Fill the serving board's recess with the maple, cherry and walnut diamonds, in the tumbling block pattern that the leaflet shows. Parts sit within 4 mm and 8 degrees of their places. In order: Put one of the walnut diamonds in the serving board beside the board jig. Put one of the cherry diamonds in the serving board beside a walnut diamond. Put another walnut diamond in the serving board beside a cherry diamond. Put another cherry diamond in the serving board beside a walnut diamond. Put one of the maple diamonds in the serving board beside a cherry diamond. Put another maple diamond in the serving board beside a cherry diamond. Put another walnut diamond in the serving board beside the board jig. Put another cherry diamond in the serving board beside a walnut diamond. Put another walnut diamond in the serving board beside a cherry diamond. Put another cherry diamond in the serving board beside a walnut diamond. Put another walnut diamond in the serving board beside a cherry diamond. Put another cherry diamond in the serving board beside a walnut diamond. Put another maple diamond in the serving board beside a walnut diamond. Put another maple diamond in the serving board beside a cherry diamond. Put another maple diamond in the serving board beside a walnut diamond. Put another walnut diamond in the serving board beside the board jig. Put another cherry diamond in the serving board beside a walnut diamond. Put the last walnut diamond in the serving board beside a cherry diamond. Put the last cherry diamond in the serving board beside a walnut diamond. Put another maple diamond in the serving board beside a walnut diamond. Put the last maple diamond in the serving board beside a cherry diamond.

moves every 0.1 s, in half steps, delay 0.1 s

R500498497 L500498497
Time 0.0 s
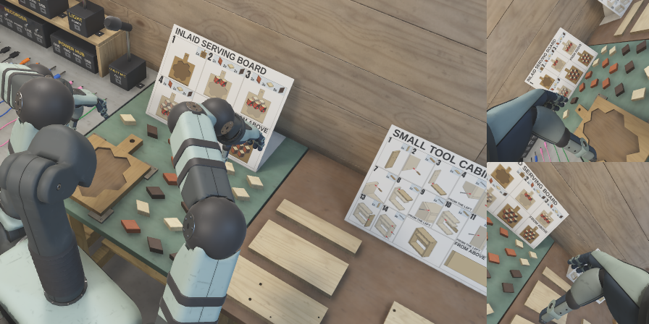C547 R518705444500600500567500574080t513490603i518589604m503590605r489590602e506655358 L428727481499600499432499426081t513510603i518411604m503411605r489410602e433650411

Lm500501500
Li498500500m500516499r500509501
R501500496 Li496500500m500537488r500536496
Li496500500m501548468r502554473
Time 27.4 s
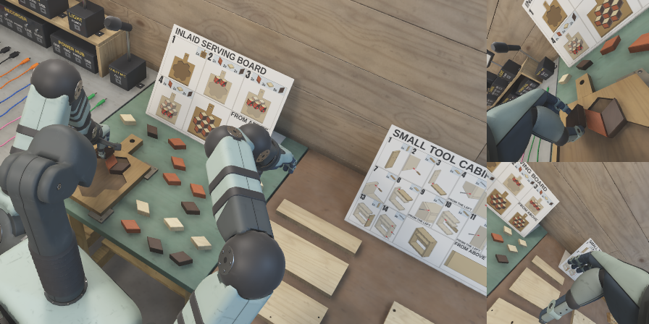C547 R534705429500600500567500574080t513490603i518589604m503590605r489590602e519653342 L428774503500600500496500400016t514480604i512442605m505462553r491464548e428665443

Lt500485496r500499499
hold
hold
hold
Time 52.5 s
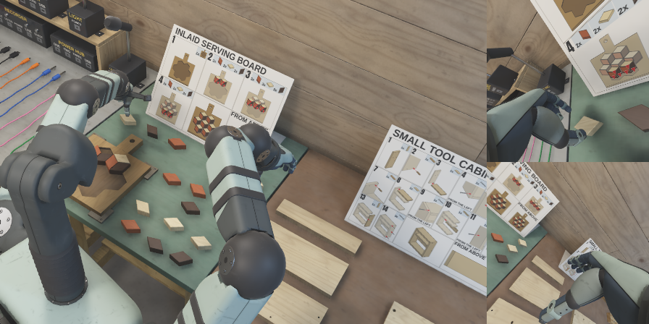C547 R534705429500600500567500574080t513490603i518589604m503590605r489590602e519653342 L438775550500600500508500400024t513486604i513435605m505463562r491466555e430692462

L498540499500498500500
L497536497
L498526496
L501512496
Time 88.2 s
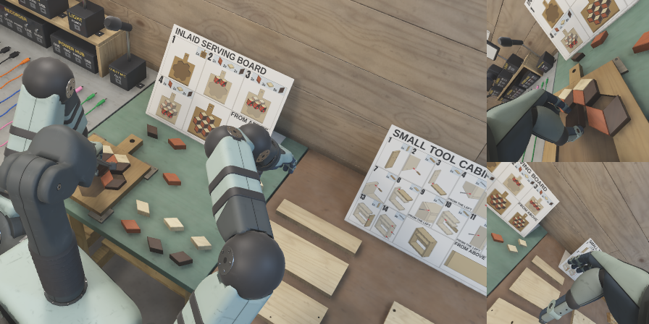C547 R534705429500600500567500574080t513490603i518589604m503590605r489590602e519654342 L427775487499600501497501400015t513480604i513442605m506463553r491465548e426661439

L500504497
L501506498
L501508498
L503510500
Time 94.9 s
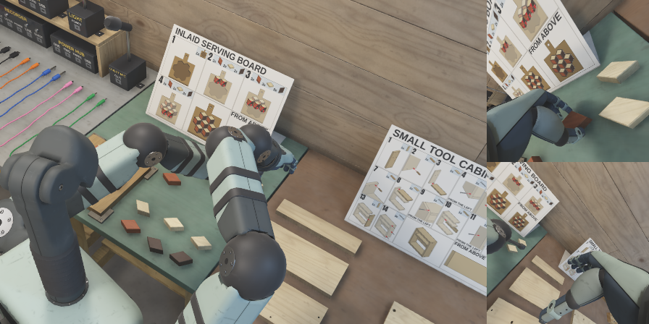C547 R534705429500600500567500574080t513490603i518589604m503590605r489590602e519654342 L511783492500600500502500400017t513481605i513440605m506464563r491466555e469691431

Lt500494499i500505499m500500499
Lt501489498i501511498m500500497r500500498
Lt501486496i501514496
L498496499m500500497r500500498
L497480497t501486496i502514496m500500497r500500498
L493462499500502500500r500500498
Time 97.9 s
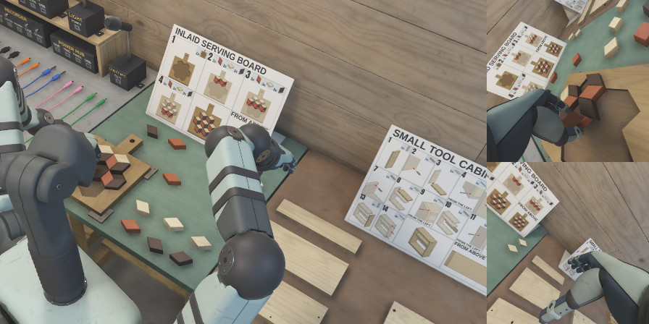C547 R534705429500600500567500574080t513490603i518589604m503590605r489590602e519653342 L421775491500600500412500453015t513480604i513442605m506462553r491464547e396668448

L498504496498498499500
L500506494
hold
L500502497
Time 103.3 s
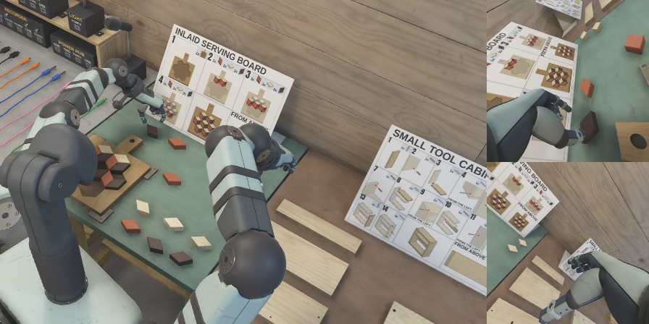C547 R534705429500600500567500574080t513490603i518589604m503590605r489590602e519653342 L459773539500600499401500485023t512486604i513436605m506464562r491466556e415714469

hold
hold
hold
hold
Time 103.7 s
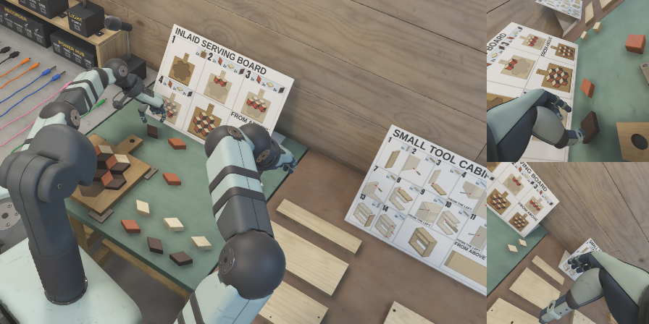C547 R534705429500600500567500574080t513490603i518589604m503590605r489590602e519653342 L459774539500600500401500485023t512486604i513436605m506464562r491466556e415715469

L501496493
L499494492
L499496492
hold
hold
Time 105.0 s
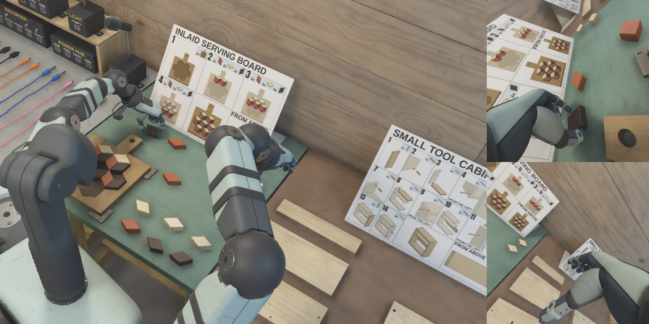C547 R534705429500600500567500574080t513490603i518589604m503590605r489590602e519653342 L457783538500600500401500483023t512486604i513436605m506464562r491466556e415719469

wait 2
Lt500497500i499503500
Lt500495500i499504500
Li500504500
Lt500496500i500504500
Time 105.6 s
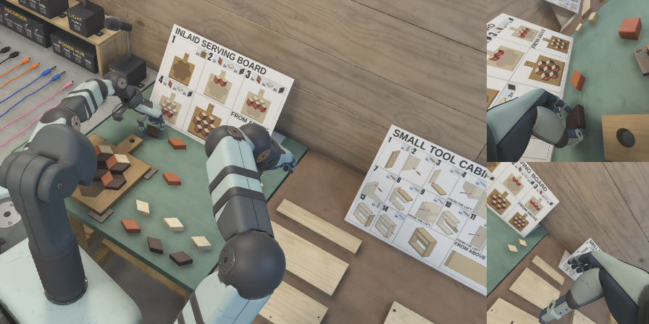C547 R534705429500600500567500574080t513490603i518589604m503590605r489590602e519653342 L457784538500600500401500483019t512483604i512438605m506464562r491466556e415720469

Lt500496500i500504500
Li500504500r500500499
Lt501492498i502509498m500500498r500500497
Lt501487497i502513497m500500497
L500488494
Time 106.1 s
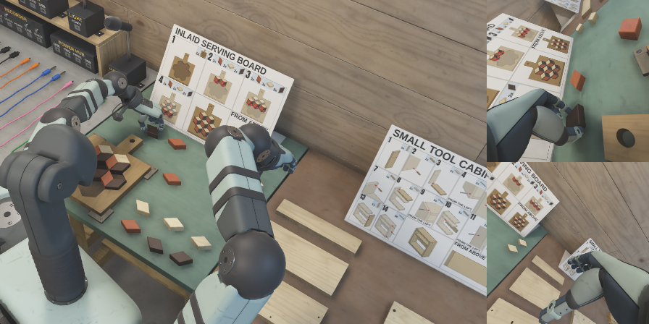C547 R534705429500600500567500574080t513490603i518589604m503590605r489590602e519653342 L458784538500600500401500483015t513480604i513441605m506464560r491466553e415720469

L500470494t501486497i501514497m500500497r500500498
L499454492500494500500m500500497r500500498
L494446485500482500500r500500498
L481452476500470500500m500500497r500500498
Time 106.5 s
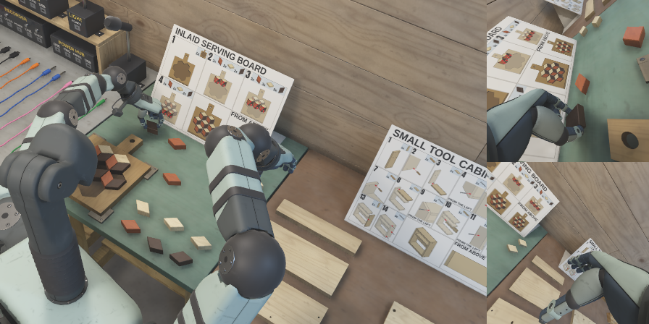C547 R534705429500600500567500574080t513490603i518589604m503590605r489590602e519653342 L457776538500600500403500478015t513480604i512442605m506464557r491466551e413709469

L467466465500464500500
L457482458500464500500t501488497i502512497m500500497r500499498
L455492454500464500500t501489497i502511497r500499498
L455498454499462502500m500499498r500499498e493434468
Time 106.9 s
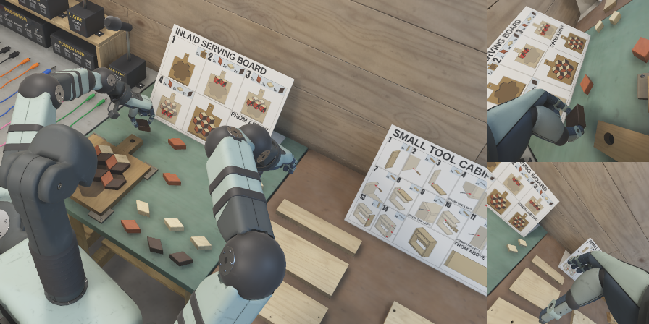C547 R534705429500600500567500574080t513490603i518589604m503590605r489590602e519653342 L449772530501600500412501453015t513480604i512442605m506464554r491465549e409687462

L456498453499462502500r500499498
L458498454499464502500t501487497i502512497
L458498454500464500500t501486497i502513497m500499500r500499499
L456498456500464500500
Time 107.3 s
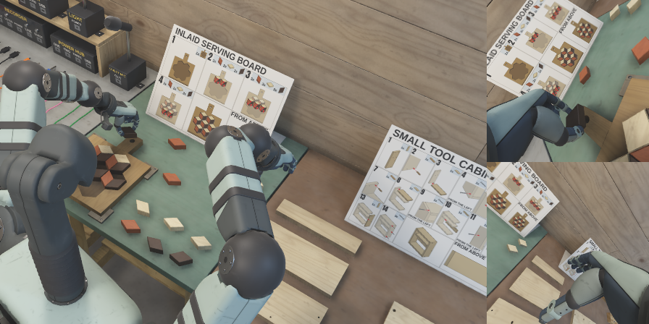C547 R534705429500600500567500574080t513490603i518589604m503590605r489590602e519653342 L440772521500600500428500431015t513480604i513442605m506463553r491464547e406676456

L456498456500464500500
L456498456500464500500
L458498454499464502500
L458498454499464502500
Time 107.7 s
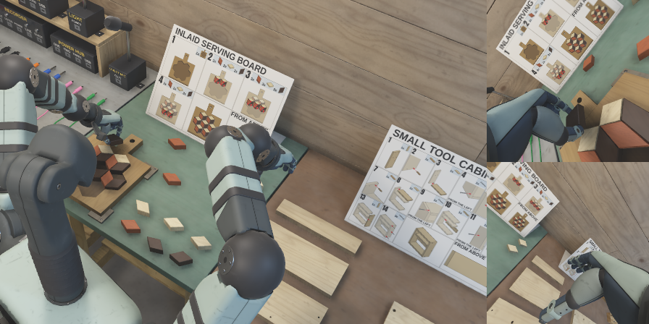C547 R534705429500600500567500574080t513490603i518589604m503590605r489590602e519653342 L431772512500600500448500414015t513479604i513441605m506462553r491464547e404668449

L458498454500462500500
L458498454500462500500
L458498454500464500500
L458500457500464500500
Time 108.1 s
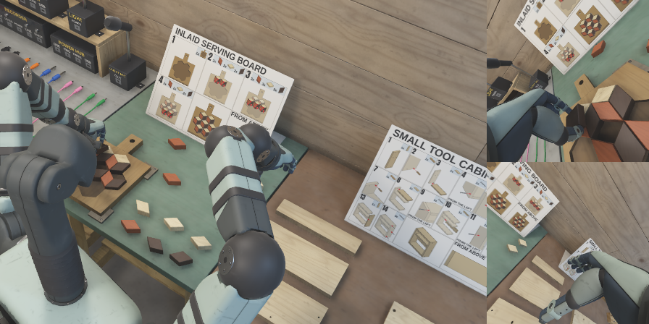C547 R534705429500600500567500574080t513490603i518589604m503590605r489590602e519653342 L422772503500600500473500404015t513479604i513441605m506462553r491464547e404663444

L459502458500466500500e520486485
L467506465499470502500e532492493
L481510476499478502500e537500502
L490510487500488500500e529504509
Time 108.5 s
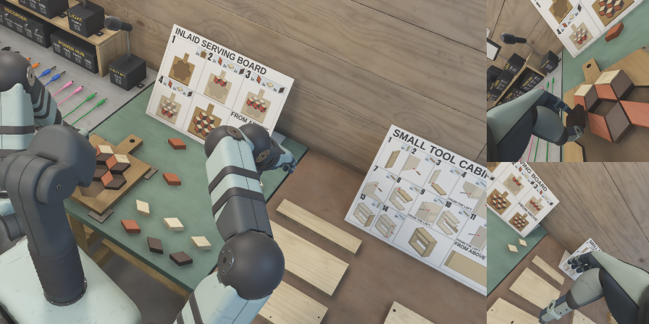C547 R534705429500600500567500574080t513490603i518589604m503590605r489590602e519654342 L415773496500600500495500400015t513479604i513441605m506462553r491464547e408661442

L495504493500494500500e516504506
hold
hold
hold
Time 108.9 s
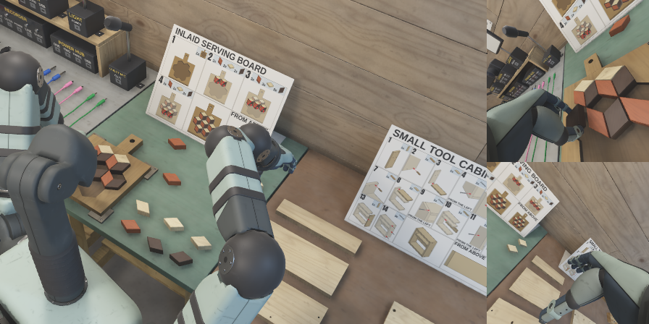C547 R534705429500600500567500574080t513490603i518589604m503590605r489590602e519653342 L414774496500600500497500400015t513479604i513441605m506462553r491464547e410661442

hold
L501498498
L502500501
hold
hold
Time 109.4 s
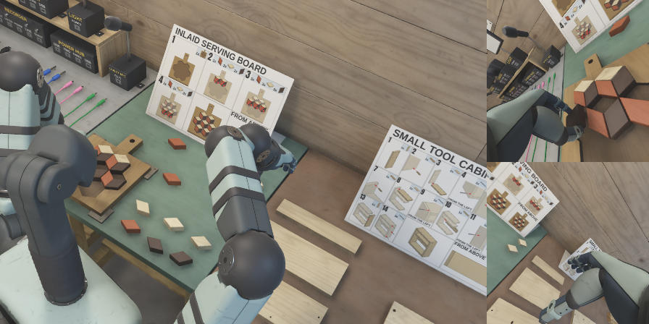C547 R534705429500600500567500574080t513490603i518589604m503590605r489590602e519653342 L414774496500600500497500400015t513479604i513441605m506462553r491464547e410662443

hold
L498500496502500501500
L498504493503500503500
L496506492
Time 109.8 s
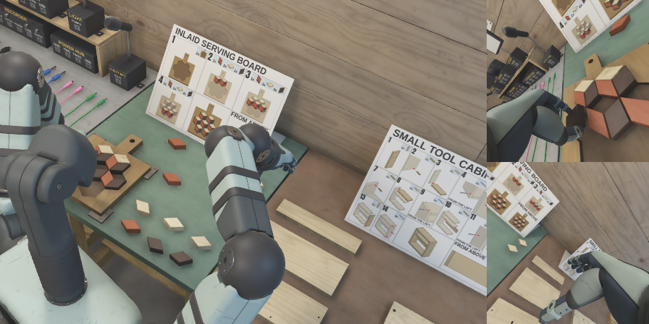C547 R534705429500600500567500574080t513490603i518589604m503590605r489590602e519653342 L414775496499600501497501400015t513479604i513441605m506462553r491464547e411662443

L500504494
L500504497
L500504497
L501504498
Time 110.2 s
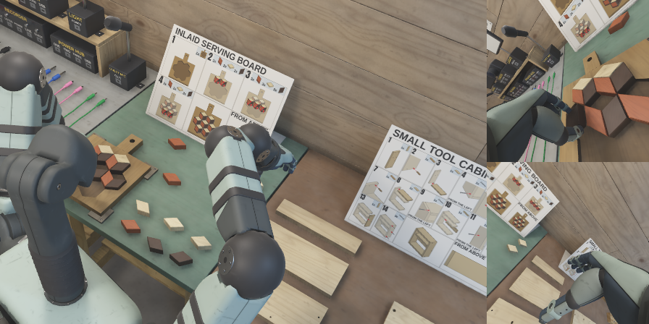C547 R534705429500600500567500574080t513490603i518589604m503590605r489590602e519653342 L414776495499600501497501400015t513479604i513441605m506462553r491464547e411663444

L503506500
L504508501
L503510500
L501508498
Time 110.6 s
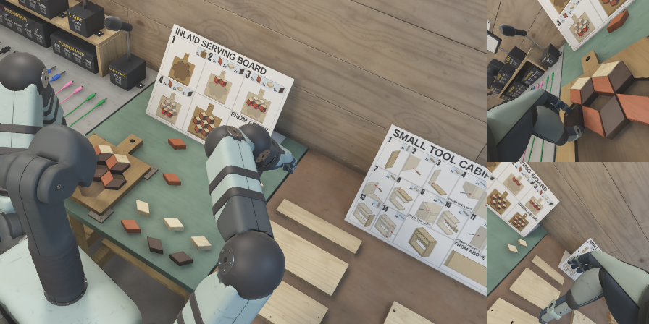C547 R534705429500600500567500574080t513490603i518589604m503590605r489590602e519653342 L415778496499600501497501400015t513479604i513441605m506462553r491464547e412664446

L500508497
L498508496
L498508496
L500506497
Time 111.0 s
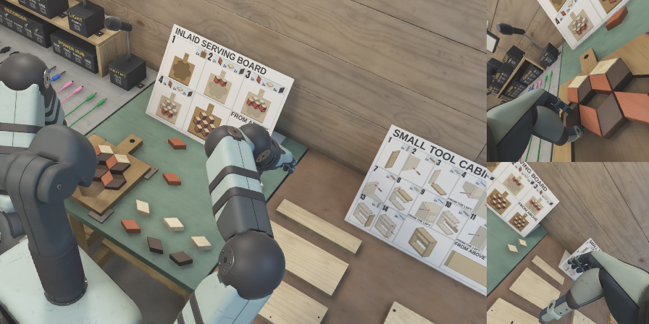C547 R534705429500600500567500574080t513490603i518589604m503590605r489590602e519653342 L414780496499600501497501400015t513479604i513441605m506462553r491464547e412666447

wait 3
Lt501494499i501507499
Lt500501500i500501500
Li500499500
hold
Lt500501500i500499500
Li500499500
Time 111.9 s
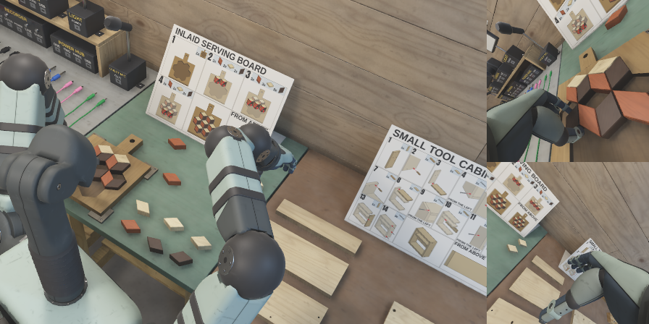C547 R534705429500600500567500574080t513490603i518589604m503590605r489590602e519653342 L414781496499600501497501400019t513482604i513439606m506462553r491464547e412666448

Lt500505500i500495500
Lm500501504r500501504
Li500497500m500502506r500502505
Lm500502506r500502506
Lm499500505r500501504
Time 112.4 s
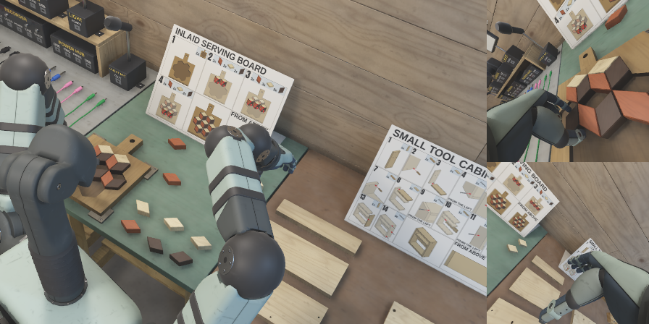C547 R534705429500600500567500574080t513490603i518589604m503590605r489590602e519653342 L414781496499600501497501400024t512486604i513435606m506464558r491466552e412666448

Lm499499504r500500504
hold
Lm500500502
hold
L500488497
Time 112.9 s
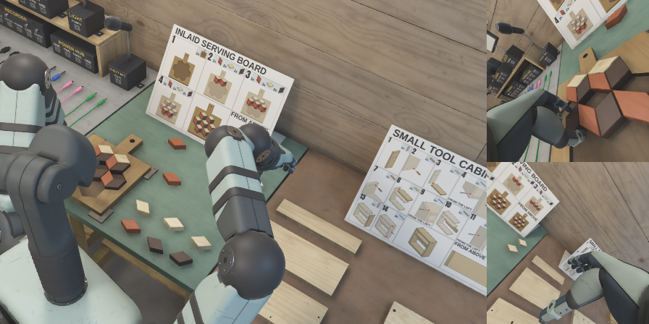C547 R534705429500600500567500574080t513490603i518589604m503590605r489590602e519653342 L414781496499600501497501400024t512486604i513435606m505463562r491466555e412666448

L500470497
L517458504500498500500
L547458519500494500500
L574470533500494500500
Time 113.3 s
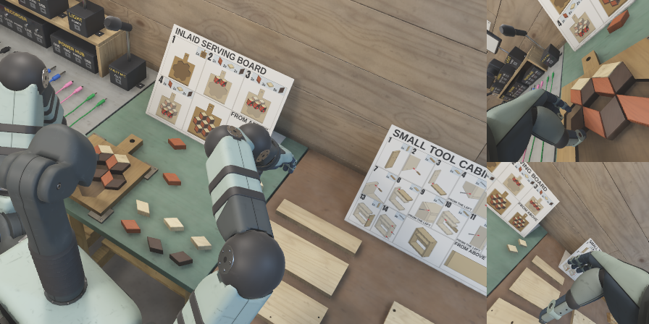C547 R534705429500600500567500574080t513490603i518589604m503590605r489590602e519653342 L417775497499600501498501400024t512486604i513435606m505464562r491466555e416662443

L592488543500492500500
L598498548500492500500
L601500548498492499500
L599500547498492499500
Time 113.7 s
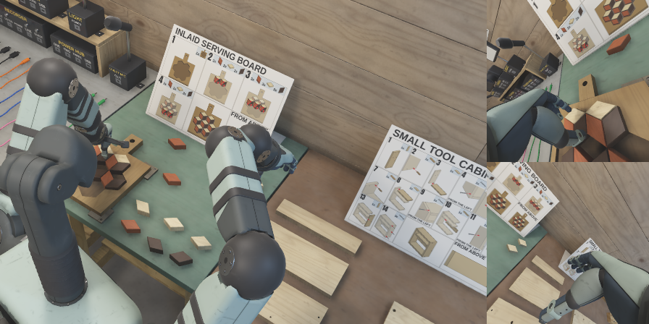C547 R534705429500600500567500574080t513490603i518589604m503590605r489590602e519653342 L436773506499600501504501400024t512486604i513435606m505464562r491466555e432666443

L598500545500492500500
L598500545501494498500
L599500547501494498500
L596500547500492500500
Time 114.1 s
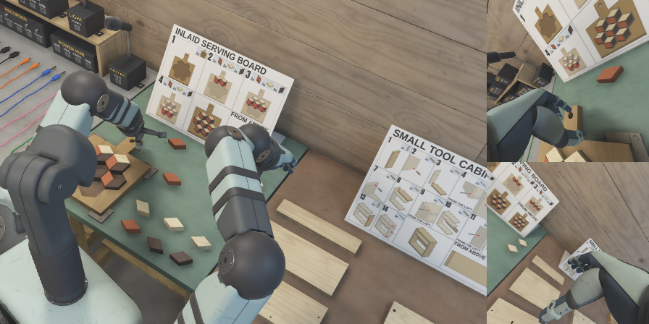C547 R534705429500600500567500574080t513490603i518589604m503590605r489590602e519653342 L457773517500600500510500401024t512486604i513435606m505464562r491466555e444675445

L595500546500492500500
L583500538501494498500
L561498527
L535498514501498498500
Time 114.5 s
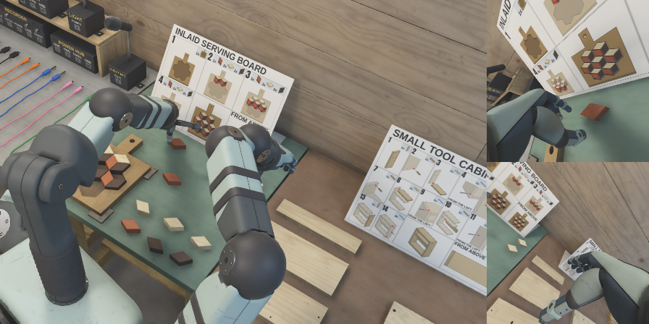C547 R534705429500600500567500574080t513490603i518589604m503590605r489590602e519653342 L476773526500600500515500401024t512486604i513435606m505464562r491466555e453686447

hold
L501498498
hold
hold
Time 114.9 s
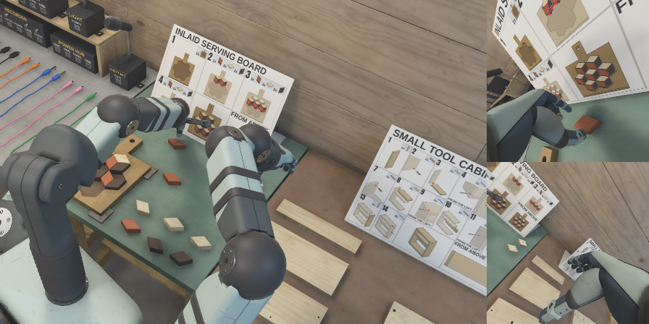C547 R534705429500600500567500574080t513490603i518589604m503590605r489590602e519653342 L479773527500600500516500401024t512486604i513435606m505464562r491466555e454687447

hold
L498498499
hold
L496498499
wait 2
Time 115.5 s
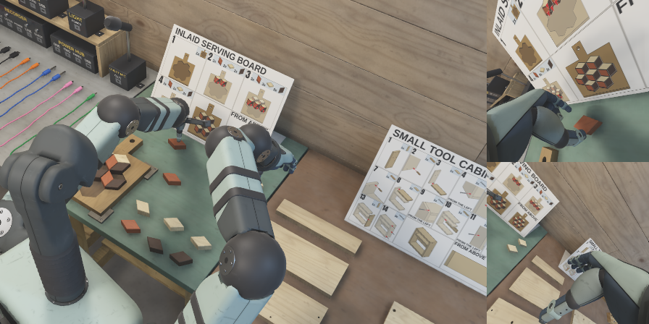C547 R534705429500600500567500574080t513490603i518589604m503590605r489590602e519653342 L478773527500600500516500401024t512486604i513435606m505464562r491466555e453687447

hold
L501508498
L501520498
L500532500
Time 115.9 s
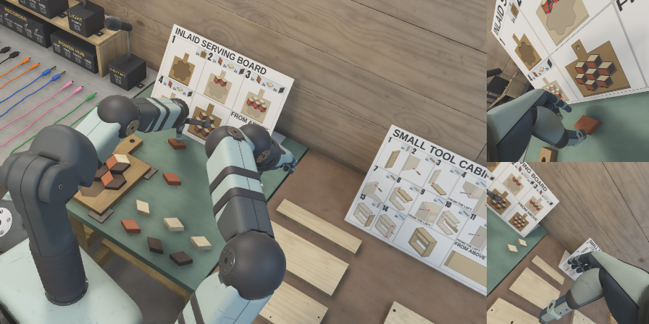C547 R534705429500600500567500574080t513490603i518589604m503590605r489590602e519653342 L479776527500600500516500401024t512486604i513435606m505464562r491466555e454689448

L500538500500498500500
L498534499
L500526497
L500512497
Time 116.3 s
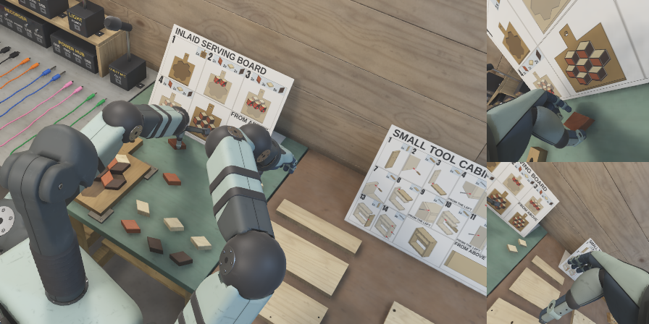C547 R534705429500600500567500574080t513490603i518589604m503590605r489590602e519653342 L479783528500600500517500401024t512486604i513435606m505464562r491466555e455694449

hold
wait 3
Lt500496500i500504500
Lt500495500i500506500
Lt500495500
